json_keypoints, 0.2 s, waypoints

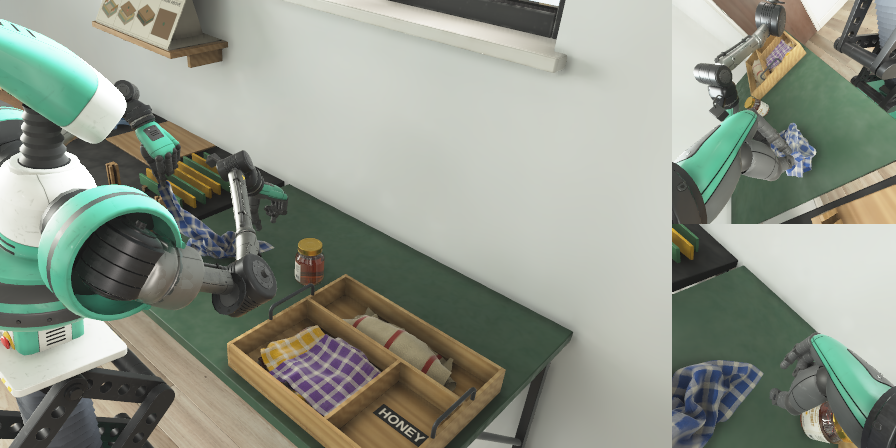R 565 84 92, 0 -1 -100, 100 8 0, 20, tips 15 23 124, 15 71 126, 6 44 75, -10 40 66, -21 39 60. L 399 276 188, 11 1 -99, -3 100 1, 0, tips 14 -37 124, 17 -52 126, 7 -45 63, -10 -43 56, -22 -42 51. Base. Camera -263 -935 888, 62 59 -52, 70 -71 5
{"right": {"points": [564.8, 85.1, 212.3, 544.9, 82.9, 92.3, 584.8, 85.9, 92.3], "thumb": [14.9, 22.5, 124.2], "index": [15.4, 71.3, 125.8], "middle": [6.5, 43.8, 74.7], "ring": [-9.8, 40.2, 66.1], "little": [-21.3, 39.1, 59.6]}, "left": {"points": [386.1, 274.7, 307.0, 399.1, 285.9, 187.8, 399.8, 265.9, 187.7], "thumb": [14.3, -37.3, 124.4], "index": [16.6, -51.6, 125.6], "middle": [6.5, -45.0, 62.5], "ring": [-10.3, -43.0, 56.1], "little": [-21.9, -41.5, 51.2]}, "base": [0.0, 0.0, 0.000]}

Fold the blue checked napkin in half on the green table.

{"right": {"points": [564.5, 88.2, 207.0, 545.5, 86.5, 86.8, 585.6, 88.1, 87.2], "thumb": [15.0, 22.0, 124.3], "index": [15.3, 71.4, 125.7], "middle": [6.5, 43.8, 74.8], "ring": [-9.9, 40.2, 65.6], "little": [-20.8, 39.2, 58.9]}, "left": {"points": [385.9, 274.4, 307.0, 398.9, 285.6, 187.8, 399.6, 265.6, 187.7], "thumb": [16.6, -56.4, 117.0], "index": [20.3, -32.1, 117.1], "middle": [6.5, -44.8, 63.1], "ring": [-10.4, -43.3, 55.9], "little": [-21.3, -40.7, 51.5]}, "base": [0.0, 0.1, 0.000]}
